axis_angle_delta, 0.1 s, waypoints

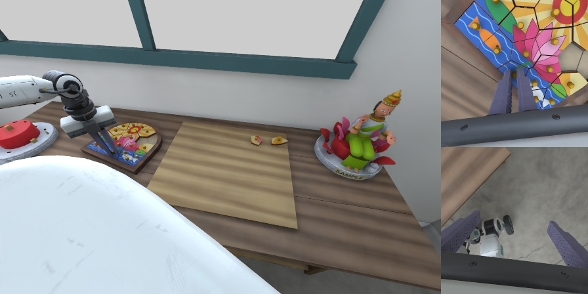R 321 -366 184, 0 0 -100, -42 -91 0, 128. L 228 610 38, 0 0 -100, 94 -34 0, 10. Base. Head 36 47. Camera 135 46 495, 55 40 -73, 58 -81 0

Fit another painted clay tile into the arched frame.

right position: 0.0 0.0 0.0; rotation: -0.21 0.20 -0.96 0.5
left position: 0.0 0.0 0.1; gripper: 0.6
head: -0.8 0.1
